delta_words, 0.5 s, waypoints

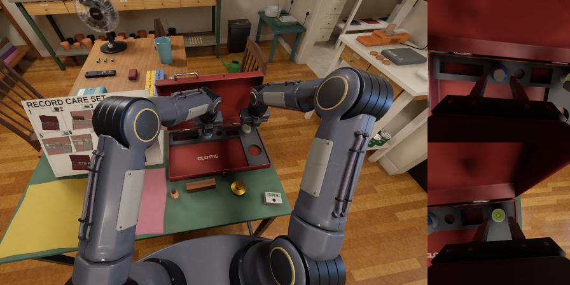R 157 613 572, -4 97 26, 99 0 16, 42. L -28 611 543, -4 97 26, 99 0 16, 50. Base. Head -9 52. Camera 675, 0 79 62, 100 0 0

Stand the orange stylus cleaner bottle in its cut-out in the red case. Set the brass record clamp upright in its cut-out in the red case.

R left 20 up 29 near 106 tipaway 0 open 11 L left 39 up 28 near 106 tipaway 0 close 4 B500500500 E499500
